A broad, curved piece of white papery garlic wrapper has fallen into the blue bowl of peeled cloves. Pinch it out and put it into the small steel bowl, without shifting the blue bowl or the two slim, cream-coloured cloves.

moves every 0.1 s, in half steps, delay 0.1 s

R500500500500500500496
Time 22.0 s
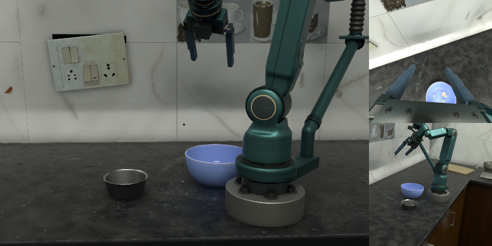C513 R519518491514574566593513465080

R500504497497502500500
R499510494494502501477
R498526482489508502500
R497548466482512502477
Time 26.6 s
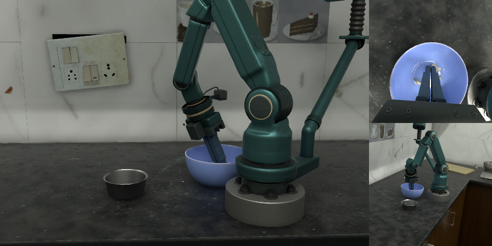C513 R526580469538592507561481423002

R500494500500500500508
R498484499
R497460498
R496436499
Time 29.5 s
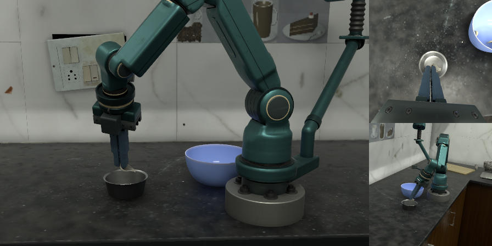C513 R470567444497591542597513479002

R500542510501500498500
R499554512
R499556512
R499548509
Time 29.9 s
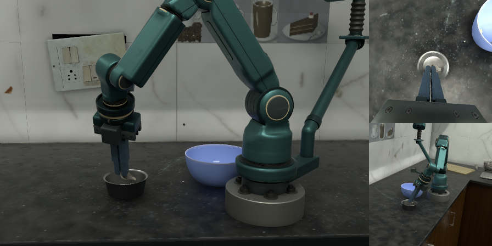C513 R470573446498591542597512479002

R501534506
R500520503
hold
hold
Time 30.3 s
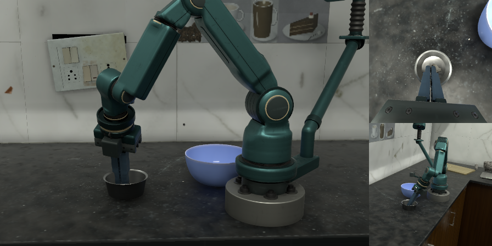C513 R470578447498591542597512479002

R500502500
hold
hold
R500500500500500500511
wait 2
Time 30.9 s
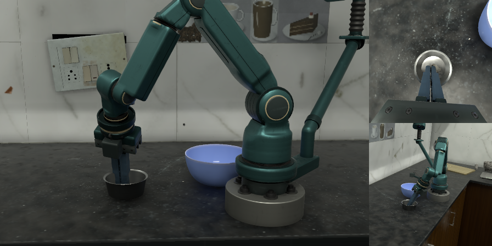C513 R470579447498591542597512479013

hold
R500494500
R500484497
R499456492
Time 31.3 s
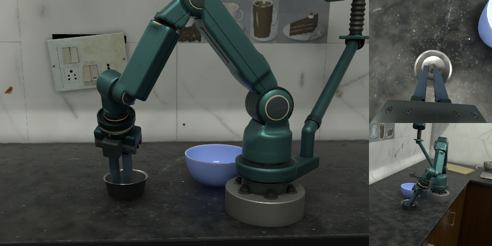C513 R470578447498591542597512479013

R500420483
R501388478
R503374475
R505386476498500499532
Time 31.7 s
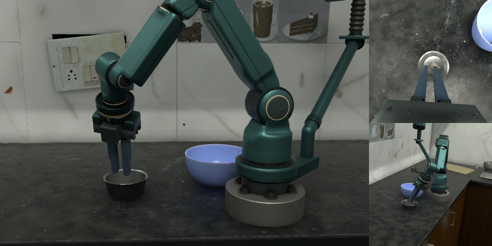C513 R470569445497591542597513479013

R503416482
R503448490
hold
hold
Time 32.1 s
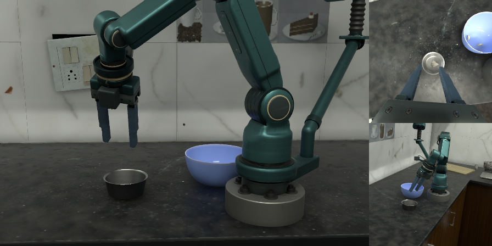C513 R470553442498591542597512479045

hold
hold
hold
hold
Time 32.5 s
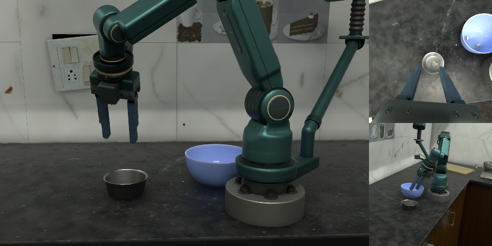C513 R470552441498591542597512479045

hold
hold
hold
hold
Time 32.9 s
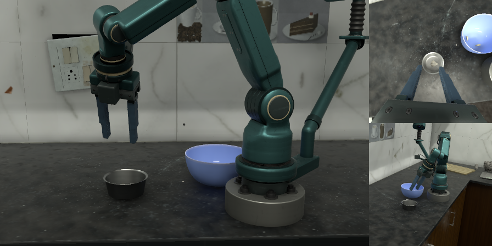C513 R470552442498591542597512479045

hold
hold
hold
hold
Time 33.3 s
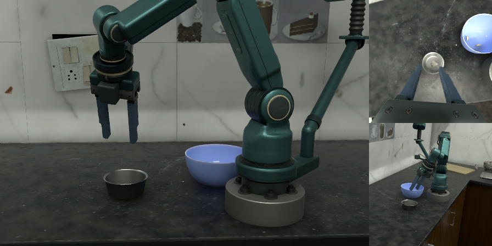C513 R470552442498591542597512479045

done
